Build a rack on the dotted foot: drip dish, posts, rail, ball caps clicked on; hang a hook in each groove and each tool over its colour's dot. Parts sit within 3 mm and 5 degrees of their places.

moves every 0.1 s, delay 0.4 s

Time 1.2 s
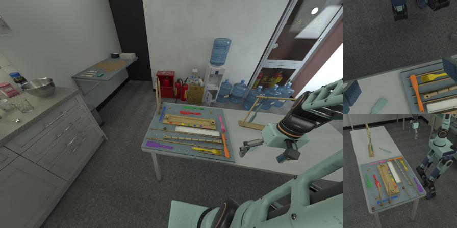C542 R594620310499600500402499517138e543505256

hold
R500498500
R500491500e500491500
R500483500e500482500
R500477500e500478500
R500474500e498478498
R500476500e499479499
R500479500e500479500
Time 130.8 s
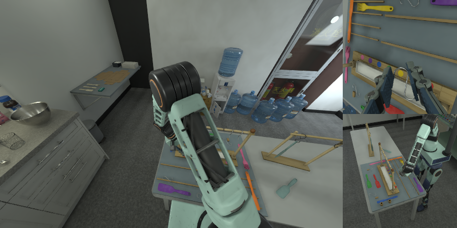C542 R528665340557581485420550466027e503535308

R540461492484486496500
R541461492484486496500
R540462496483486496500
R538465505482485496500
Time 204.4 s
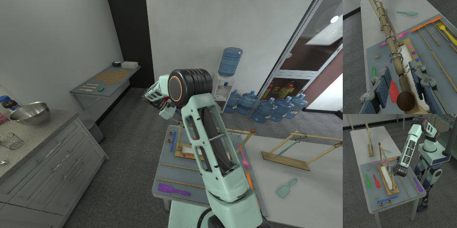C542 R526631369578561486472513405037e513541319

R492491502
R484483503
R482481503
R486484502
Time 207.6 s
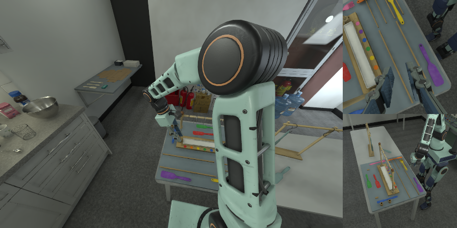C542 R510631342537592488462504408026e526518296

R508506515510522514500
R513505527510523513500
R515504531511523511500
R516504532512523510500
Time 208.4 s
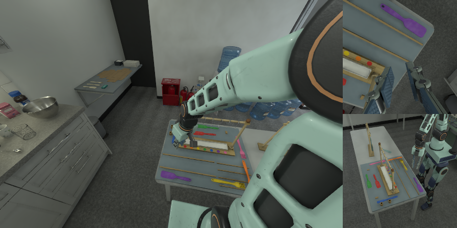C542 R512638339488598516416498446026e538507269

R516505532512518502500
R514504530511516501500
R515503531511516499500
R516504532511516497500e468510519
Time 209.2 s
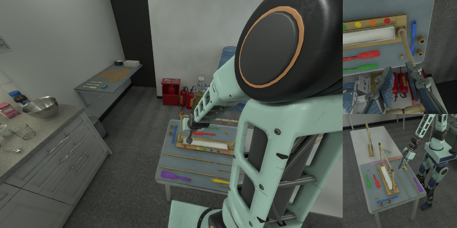C542 R527641369499583555400497503026e532510281

hold
R499500500
hold
hold
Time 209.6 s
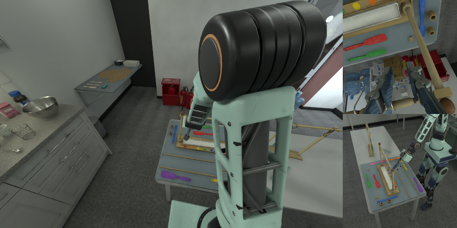C542 R532642377511577563402499517026e523514287

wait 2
R495504505
R491507511
R495508517
R501507520
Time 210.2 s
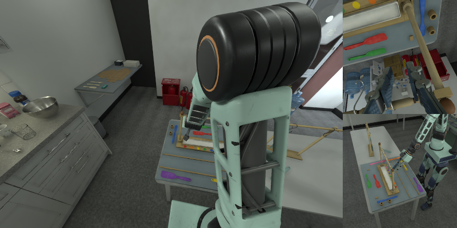C542 R532642378511577563401500517026e522514288

R504505519
R503503515
R501502508
hold
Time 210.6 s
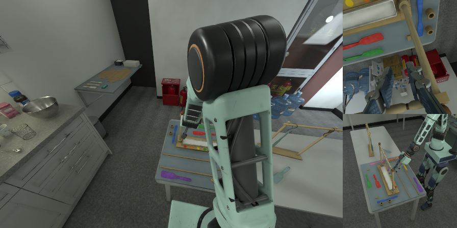C542 R530645383511577563401500517026e520517292

hold
R500500500500500500474
R500500500
hold
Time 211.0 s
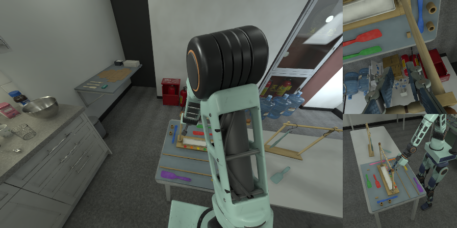C542 R531647388511577563401500517026e520519297

hold
hold
hold
R500500500500500500522
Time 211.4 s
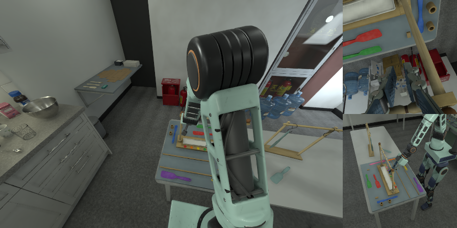C542 R531647388511577563401500517011e520520297

hold
hold
hold
R499499498500500500504
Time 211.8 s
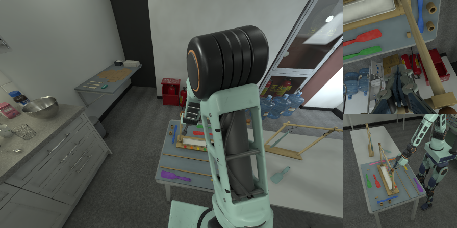C542 R531647388511577563401500517000e520519297

R498497491
R498495483
R503494477
R511495477
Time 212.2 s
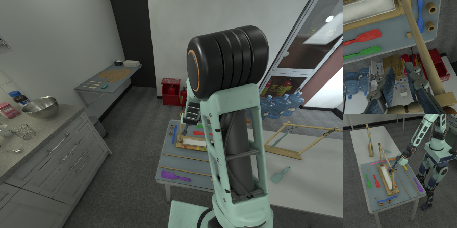C542 R531647388511577563401500517024e520519297

R524497485
R531500494
R525504508
R514506518
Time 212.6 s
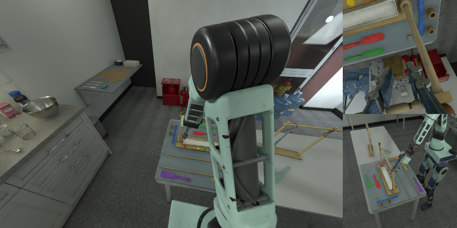C542 R531644381511577563401500517027e521517292

R506506521
R504504517
R502502509
hold
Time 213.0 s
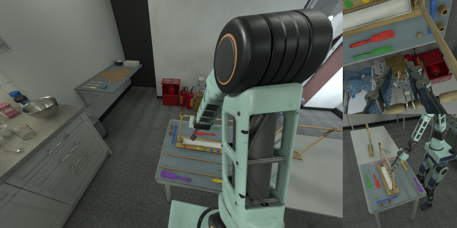C542 R542645380511577563401499517027e529515292

hold
R500500500500500500474
R500500500
hold
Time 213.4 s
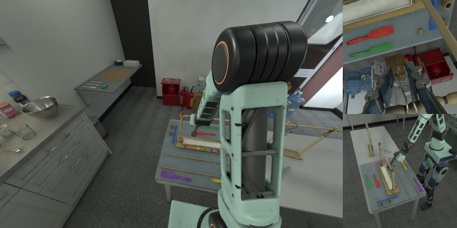C542 R543647386511577563401500517027e531518297

hold
hold
hold
hold
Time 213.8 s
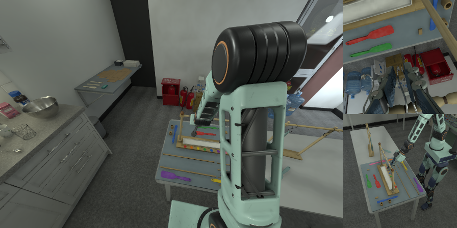C542 R543647386511577563401500517012e531518297

hold
R500500500500500500518
hold
hold
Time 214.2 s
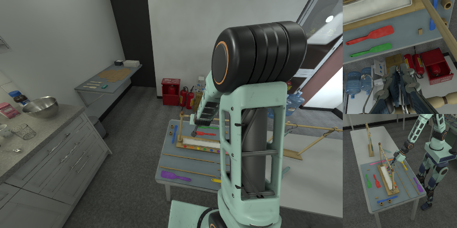C542 R543647386511577563401500517004e531518297

hold
R500500498500500500504
R499498491
R498495482
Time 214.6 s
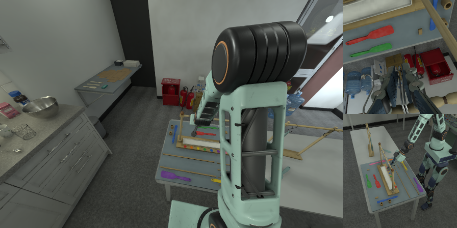C542 R543646386511577563401500517018e531518297

R503494478
R511495478
R523497485
R531500493
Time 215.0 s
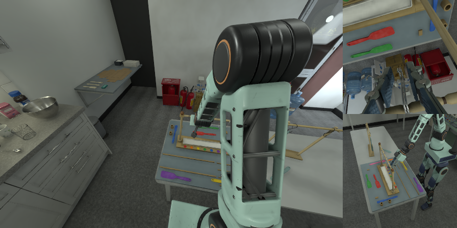C542 R543646383511577563401500517026e531517296

R526504507
R514506518
R506506521
R503504517
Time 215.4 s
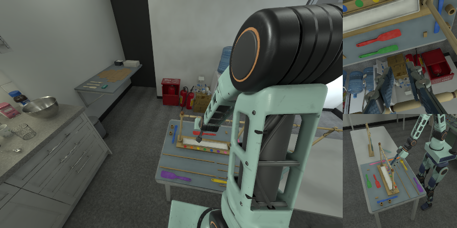C542 R550644376511577563401500517026e535514290

R502502509
hold
hold
R500499500500500500474
